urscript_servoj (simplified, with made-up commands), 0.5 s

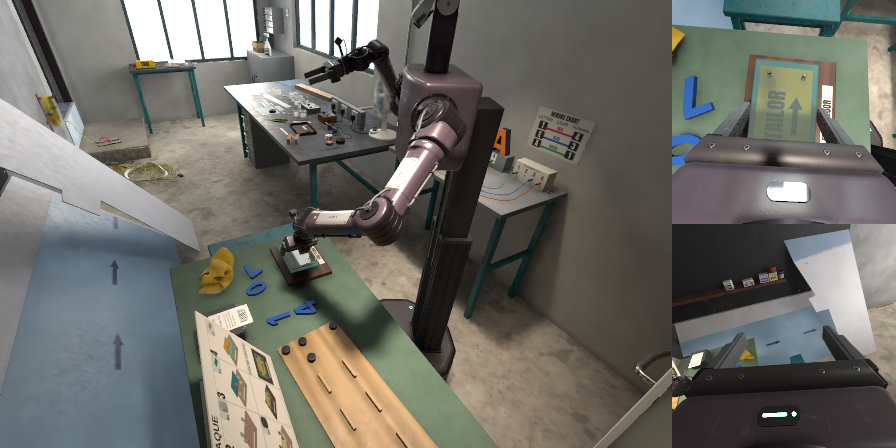R joints -12 59 61 144 -73 -9 -73, 451 -312 588, 93 23 -29, 23 -97 -2, 110. L joints 43 45 -81 88 -31 -9 -131, 483 91 69, 27 -51 -82, -89 -45 -1, 95. Torso joints 888. Base. Camera 334 1091 878, 0 -82 -57, -100 -2 2
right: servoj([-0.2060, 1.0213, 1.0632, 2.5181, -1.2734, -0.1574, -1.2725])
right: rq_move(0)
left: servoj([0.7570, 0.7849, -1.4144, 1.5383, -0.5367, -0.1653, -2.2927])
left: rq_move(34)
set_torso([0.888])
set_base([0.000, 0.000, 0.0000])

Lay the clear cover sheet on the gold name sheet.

left: servoj([0.7514, 0.7712, -1.4198, 1.5122, -0.5267, -0.1572, -2.3036])
left: rq_move(0)
set_base([0.000, 0.000, -0.0001])
